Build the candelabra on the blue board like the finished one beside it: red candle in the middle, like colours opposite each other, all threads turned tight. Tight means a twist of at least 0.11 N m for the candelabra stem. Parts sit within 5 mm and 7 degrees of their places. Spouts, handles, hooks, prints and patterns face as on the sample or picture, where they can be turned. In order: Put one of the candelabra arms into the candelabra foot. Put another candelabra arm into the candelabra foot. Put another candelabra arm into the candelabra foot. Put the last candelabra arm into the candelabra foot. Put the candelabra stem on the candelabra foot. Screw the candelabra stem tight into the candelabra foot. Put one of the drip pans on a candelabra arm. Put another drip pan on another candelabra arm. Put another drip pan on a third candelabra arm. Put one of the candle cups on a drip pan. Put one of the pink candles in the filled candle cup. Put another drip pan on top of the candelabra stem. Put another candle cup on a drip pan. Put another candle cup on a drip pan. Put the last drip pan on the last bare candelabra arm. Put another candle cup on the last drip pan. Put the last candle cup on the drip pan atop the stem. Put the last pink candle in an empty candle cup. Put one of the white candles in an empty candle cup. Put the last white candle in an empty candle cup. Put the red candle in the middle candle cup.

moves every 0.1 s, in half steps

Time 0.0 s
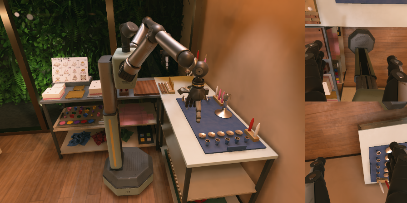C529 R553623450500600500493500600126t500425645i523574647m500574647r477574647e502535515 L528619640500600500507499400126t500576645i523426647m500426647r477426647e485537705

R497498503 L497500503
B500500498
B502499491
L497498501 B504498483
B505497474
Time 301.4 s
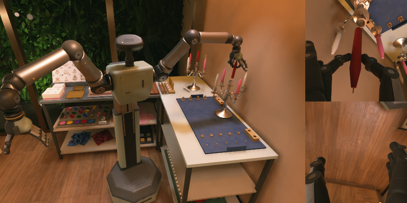C529 R360636400500600500589500545126t500425645i523574647m500574647r477574647e399549472 L666609602530590532422503562014t500517644i523413641m500485646r477421645e563547563

L482512504
hold
hold
hold
L496500500
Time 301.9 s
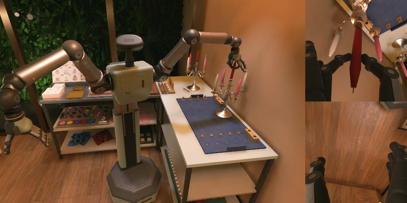C529 R360636400500600500589500545126t500425645i523574647m500574647r477574647e399549472 L665611602529590533422503562014t500517644i523413641m500485646r477421645e561547561

L494502498498500499500
L494504498497500497500e500502494
L496506500
L497508501
L499510502
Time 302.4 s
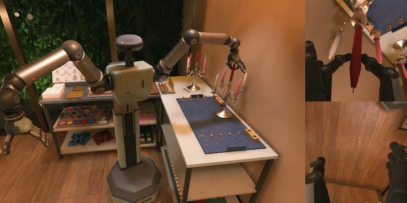C529 R360636400500600500589500545126t500425645i523574647m500574647r477574647e399549472 L664613601531590532422505562014t500517644i523413641m500485646r477421645e561547560

L499512502
L499514502
L497516501
L497520501
L497522501
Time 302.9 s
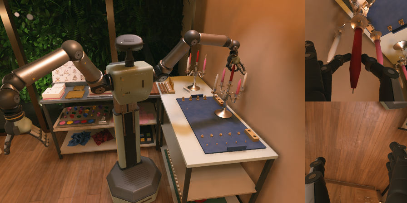C529 R360636400500600500589500545126t500425645i523574647m500574647r477574647e399549472 L664617601531590532422505562014t500517644i523413641m500485646r477421645e561548559

L499528502
L501532503
L502534505
L500526504
hold
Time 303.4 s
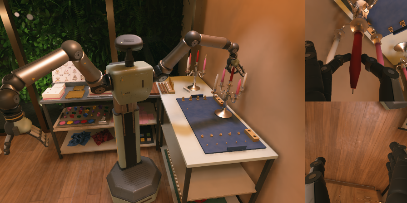C529 R360637400500600500589500545126t500425645i523574647m500574647r477574647e399549472 L664621601531589532422505562014t500517644i523413641m500485645r477421645e562549558

hold
L500514504
L500512504t500484494m500524489r500501500
L500510504t500495498m500509497
L500506504t500501500i500499500m500500501r500499500
Lm500499500r500499500
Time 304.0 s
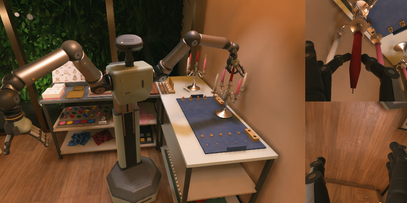C529 R360637400500600500589500545126t500425645i523574647m500574647r477574647e399549472 L664621601531590532422505562017t500518644i523413641m500483646r477421645e562549558

Lt500501500
Lt500501500m500500499
L499496504t500503500i500501501m500498500
L497478503t500508500i500496497m500493500r500492496
L497460501t500508500i500491493m500492500r500486492
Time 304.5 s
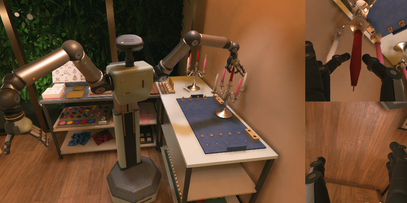C529 R360636400500600500589500545126t500425645i523574647m500574647r477574647e399549472 L664619601531590532422505562027t500523644i523411640m500479646r477417643e562548559

L499446502t500505500i500490493m500494500r500486492
L499436502t500503501r500489492
L499434502t500501501i500494495r500491493
L495438502i500494494r500492493
L480446501i500495495r500494495
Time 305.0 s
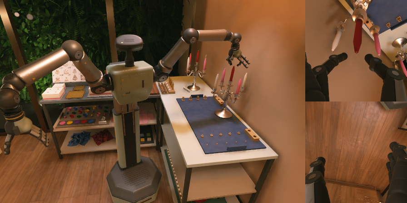C529 R360636400500600500589500545126t500425645i523574647m500574647r477574647e399549472 L663602601531590532422505562035t500527645i523401632m500474646r477400632e559545562

L465458497
L438466494r500498498
L418474491i500499500
L405480490498500499500
L404488490
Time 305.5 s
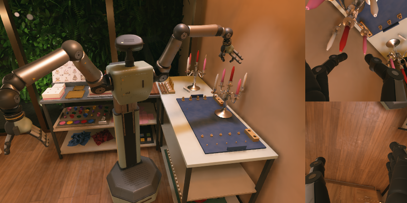C529 R360636400500600500589500545126t500425645i523574647m500574647r477574647e399549472 L644595599531590531422506563035t500527645i523397629m500474646r477398629e543538557

L409496492
L417504493
L441512493
L463516497
L483512500
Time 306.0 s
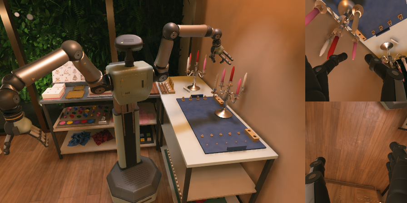C529 R360637400500600500589500545126t500425645i523574647m500574647r477574647e399549472 L627597596531590531422505563035t500527645i523398629m500474646r477398629e526536549

hold
hold
hold
L500500504
hold
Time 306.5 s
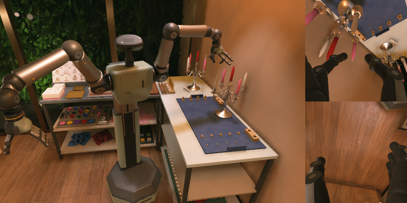C529 R360637400500600500589500545126t500425645i523574647m500574647r477574647e399549472 L627598596531590531422505562035t500527645i523398629m500474646r477398629e525536549

L500500504
hold
hold
L500500504
hold
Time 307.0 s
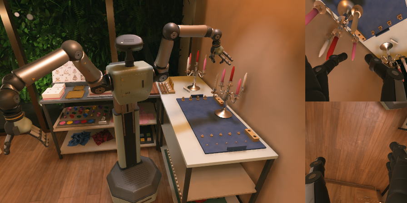C529 R360637400500600500589500545126t500425645i523574647m500574647r477574647e399549472 L627598597531590531422505562035t500527645i523398629m500474646r477398629e526536549

done
